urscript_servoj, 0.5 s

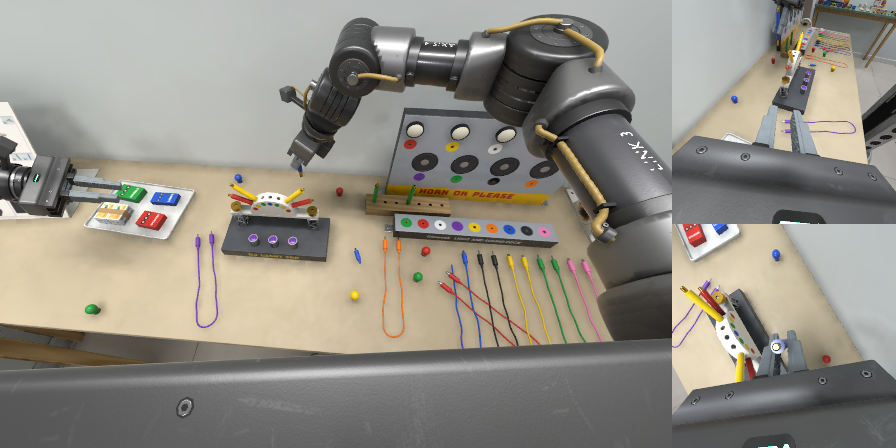R joints 93 6 -96 83 -58 -3 102, 590 68 185, 20 42 -88, 90 -43 0, 11. L joints 88 74 -107 78 -40 65 26, 496 447 205, 14 -90 -41, -99 -9 -13, 20. Torso joints 758. Base. Camera 120 -1 640, 54 -2 -84, -4 -100 0
servoj([1.6164, 0.1104, -1.6710, 1.4445, -1.0075, -0.0487, 1.7848]) # right
rq_move(230) # right
servoj([1.5372, 1.2891, -1.8664, 1.3609, -0.7058, 1.1379, 0.4510]) # left
rq_move(209) # left
set_torso([0.758])
set_base([0.000, 0.000, 0.0000])

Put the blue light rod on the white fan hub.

servoj([1.6604, 0.0821, -1.6218, 1.5119, -1.0335, 0.0150, 1.7423]) # right
rq_move(255) # right
servoj([1.5375, 1.2898, -1.8659, 1.3624, -0.7059, 1.1370, 0.4514]) # left
